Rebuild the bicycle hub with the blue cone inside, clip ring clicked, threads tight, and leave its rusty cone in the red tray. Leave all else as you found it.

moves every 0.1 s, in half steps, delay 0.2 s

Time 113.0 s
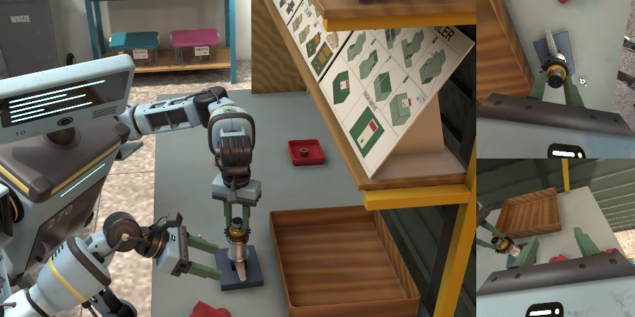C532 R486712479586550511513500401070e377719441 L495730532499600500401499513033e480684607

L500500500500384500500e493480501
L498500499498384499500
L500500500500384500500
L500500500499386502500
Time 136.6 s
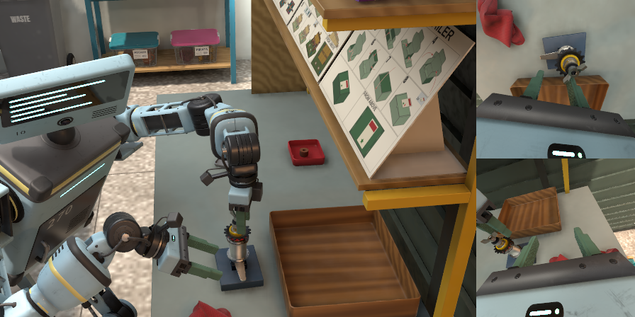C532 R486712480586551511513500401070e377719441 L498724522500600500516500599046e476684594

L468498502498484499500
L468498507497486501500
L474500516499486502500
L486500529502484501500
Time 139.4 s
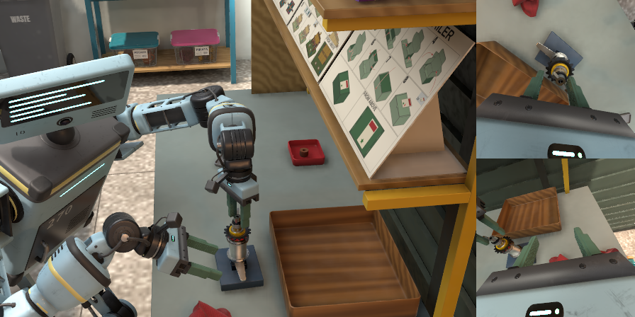C532 R486713479586550511513500401070e377719441 L499725531500600500443500582045e479682605

L526500475500486500500
L517500468499486497500
L502500468499486497500
L486502473500486500500
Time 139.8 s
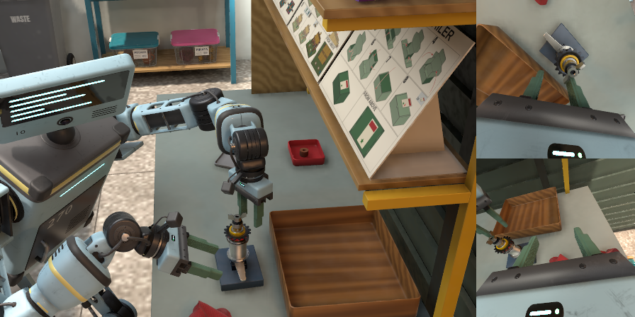C532 R485712480586550511513500401070e377719441 L504725528499600500435499576046e477683598

L476502475500486500500
L473500478500486500500
L469500490500486500500
L470500508500484500500
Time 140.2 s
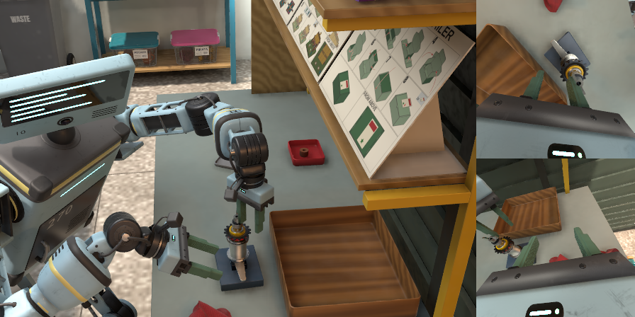C532 R486712480586551511513500401070e377719441 L502725523500600500428500569045e475683594

L473500525498484499500
L480500533499486502500
L496500536499486502500
L512500535500486500500
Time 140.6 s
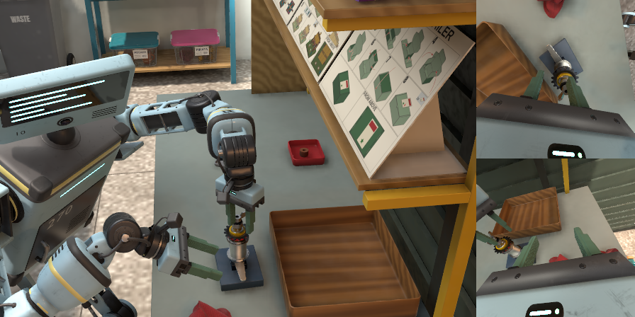C532 R486713479586550511513500401070e377719441 L496725525501600500420501561045e477681601

L521500535500486500500
L526500535502484501500
L532500522502484501500
L537500507502486501500
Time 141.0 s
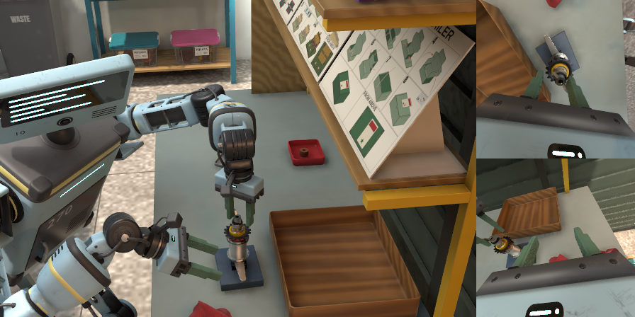C532 R485713479586550511513500401070e377719441 L498725532500600499414500552045e480682607

L534500490500486500500
L530500479501486498500
L516500472501486498500
L500502469500486500500
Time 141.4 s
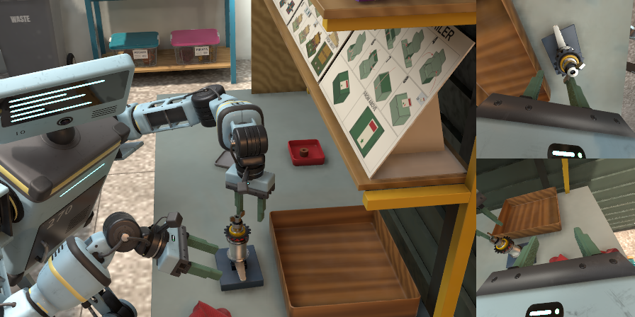C532 R485712479586550511513500401070e377719441 L505725533499600500409499541046e479682603

L489500468498486499500
L484500468498486499500
L475500479500486500500
L468500493500484500500e498488508
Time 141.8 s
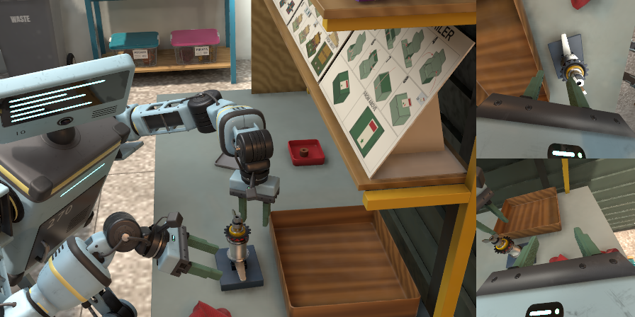C532 R486712480586551511513500401070e377719441 L505725527500600500405500532045e476683597

L466500510500484500500
L468500520500486500500
L481500531500486500500
L496500536499486502500
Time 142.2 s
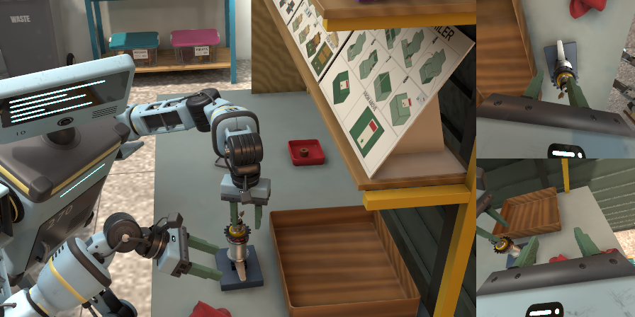C532 R486713479586551511513500401070e377719441 L499725526500600500402500521045e477680601

L505500540499484502500
L508500539500484500500
L513500533500486500500
L515500519502488501500
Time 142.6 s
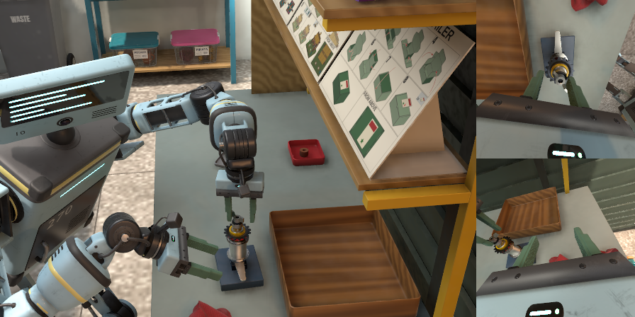C532 R486712479586550511513500401070e377719441 L498725535500600500400500508045e479680609

L493500488502492501500
L466500464
L468500469
L487500489
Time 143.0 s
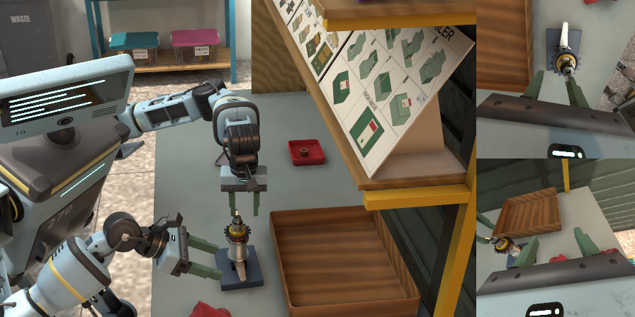C532 R486713480586551511513500401070e377719441 L498725535500600500400500502045e479680608

hold
L502500501500500500463
hold
hold
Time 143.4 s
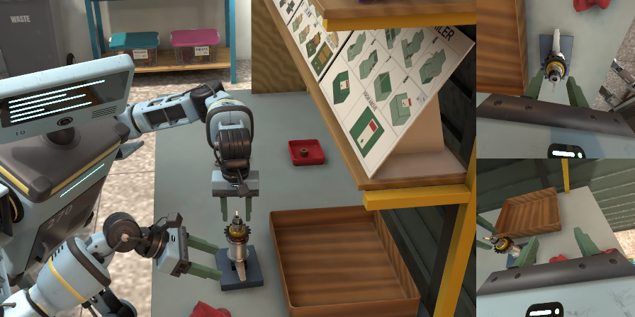C532 R486712480586550511513500401070e377719441 L495725532500600500400500502045e479679607

hold
hold
hold
hold
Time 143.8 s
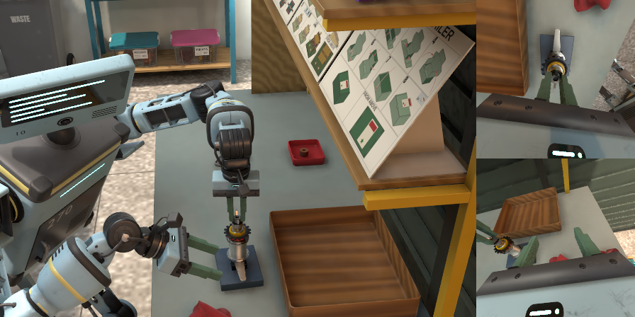C532 R486713479586550511513500401070e377719441 L495725532500600500400500502017e479679607

hold
L500500500500516500500
L500500500500534500500
L500500500500552500500
L500500500500566500500
L500500500500574500500e501502503
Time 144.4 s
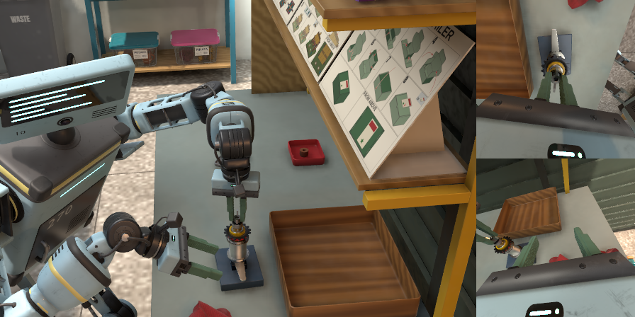C532 R486712479586550511513500401070e377719441 L495725532500600500405500531017e479680607

L500500500500576500500
L500502500500578500500
L500502500500580500500
L500502500501578498500
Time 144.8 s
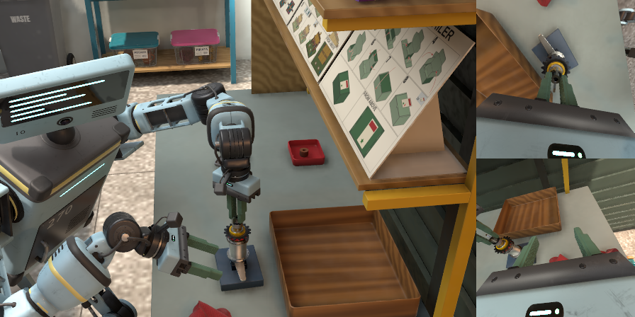C532 R486712479586550511513500401070e377719441 L495725532500600500431500573017e480682607

L500502500501578498500
L500502500500580500500
L500502500502578501500
L500502500503560499500
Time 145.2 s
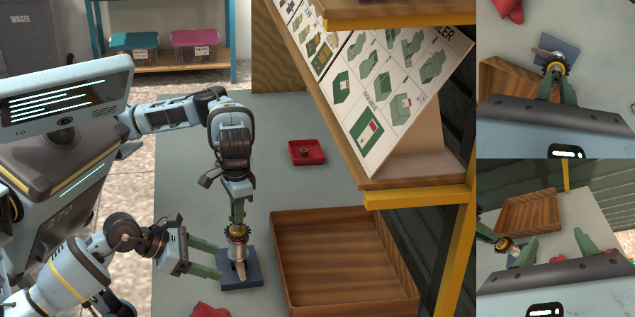C532 R486712479586550511513500401070e377719441 L495725532500600500489500599017e480684607

L500502500501540498500
L500502500500530500500
L500502500500528500500
L500500500500526500500
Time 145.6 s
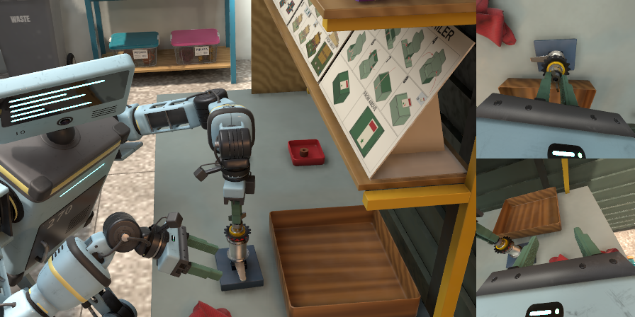C532 R485712479586550511513500401070e377719441 L495725532500600500519500598017e481685606

L500500500500530500500e499496502
L500502500500550500500
L500500500500498500500
hold
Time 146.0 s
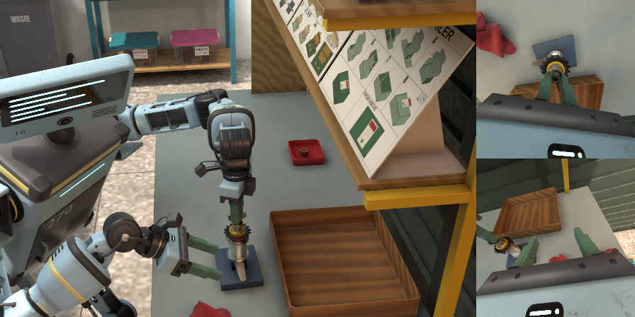C532 R485712479586550511513500401070e377719441 L495725532500600500541500591017e481685607

hold
L500500500500496500500
hold
L500500500500498500537
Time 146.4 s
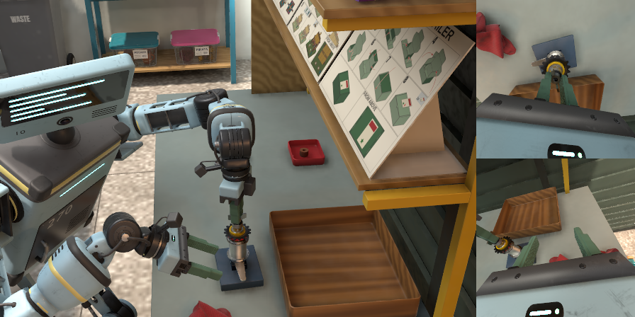C532 R486713479586550511513500401070e377719441 L495725532500600500531500595017e481685606

hold
hold
hold
hold
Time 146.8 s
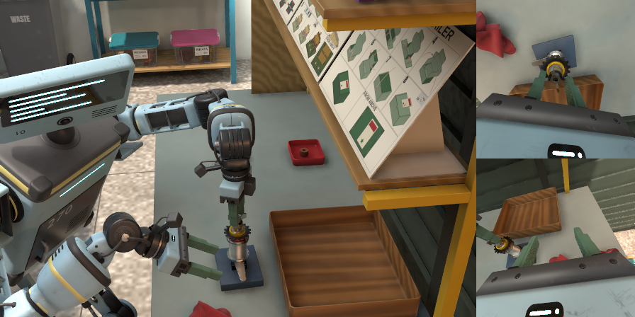C532 R486712479586550511513500401070e377719441 L495725532500600500530500595052e480685606

hold
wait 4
L500488500
L500474500500500500503
L494456499
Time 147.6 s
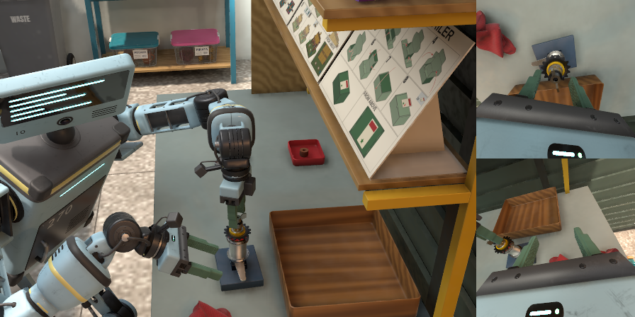C532 R486713479586550511513500401070e377719441 L495724532500600500530500595054e480684606

L485444499500500500511
L464436496e481456493
L447436495500500500508e475444497
L443444495e478454496
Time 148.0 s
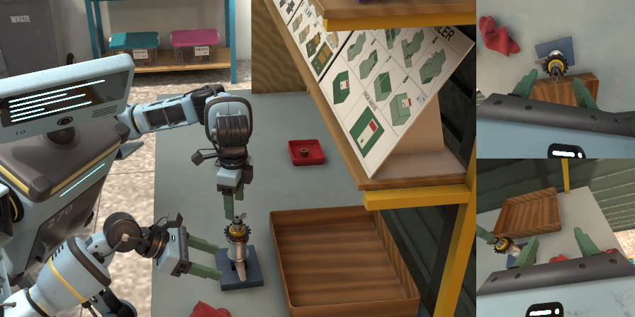C532 R486713479586551511513500401070e377719441 L491713532500600500530500595068e478678605

L453458495500498500503
L469474496
L481484498
L489492499
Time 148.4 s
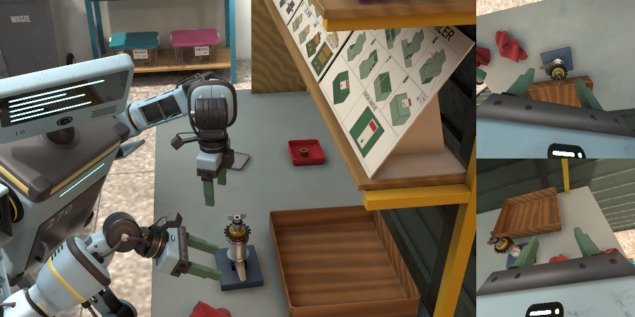C532 R485712479586550511513500401070e377719441 L481703531501600500529500596079e474671604

hold
hold
hold
hold
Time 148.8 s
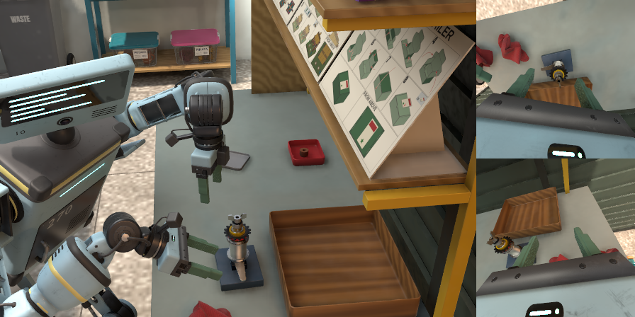C532 R486712479586550511513500401070e377719441 L480702531500600500529500596079e474670604

hold
hold
hold
hold
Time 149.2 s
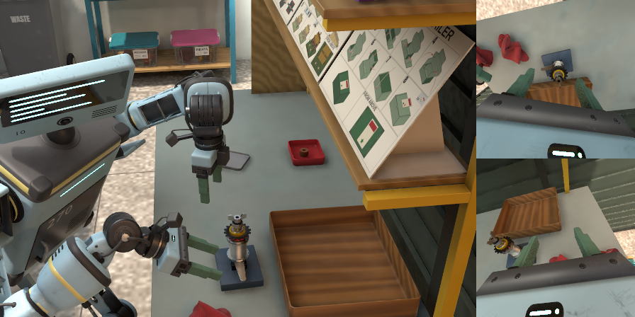C532 R486712479586550511513500401070e377719441 L480702531500600500529500596079e474670604

hold
hold
hold
hold
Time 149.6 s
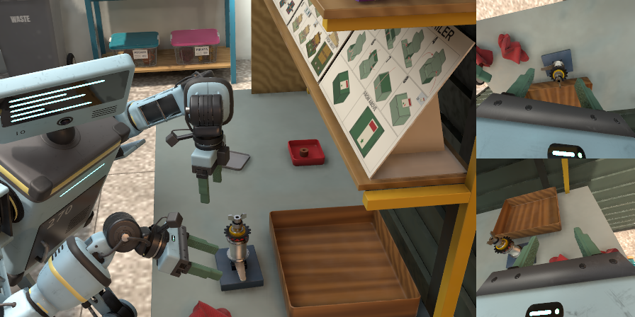C532 R486712479586550511513500401070e377719441 L480702531500600500529500596079e474670604

done
